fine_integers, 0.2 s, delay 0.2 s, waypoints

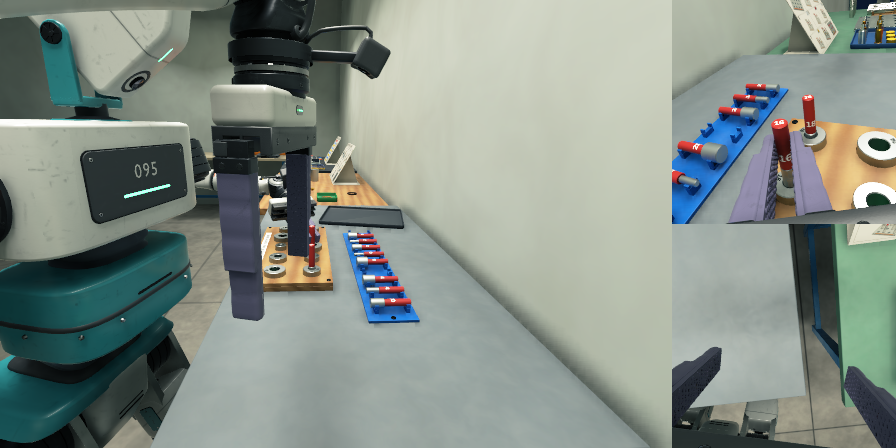R 420 -160 226, 0 0 -100, 0 -100 0, 128. L 321 343 84, 60 -72 -34, -77 -64 0, 14. Base. Camera 534 -454 367, -18 94 -29, 98 19 2
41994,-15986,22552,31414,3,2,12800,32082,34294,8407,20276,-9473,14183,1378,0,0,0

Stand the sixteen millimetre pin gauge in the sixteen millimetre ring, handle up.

42052,-15911,22575,31415,1,1,12800,32085,34328,7957,20285,-9471,14175,775,10,2,7
